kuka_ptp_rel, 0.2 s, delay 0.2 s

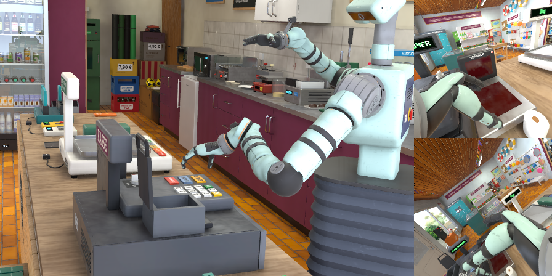R joints 55 66 -19 118 -92 45 -106, 425 -94 532, -16 98 -12, 99 15 -5, 81, tips 13 -10 103, 18 89 104, 3 90 105. L joints 22 44 -32 120 31 -93 132, 494 223 150, 48 -33 -81, -71 -70 -13, 74, tips 12 4 105, 17 -83 106, 3 -83 106. Torso joints 391. Camera -237 1742 595, 41 -89 -21, -90 -43 4

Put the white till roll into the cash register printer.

L: PTP_REL {A1 0.81, A2 -3.44, A3 -2.06, A4 -3.50, A5 -3.20, A6 2.67, A7 0.27}
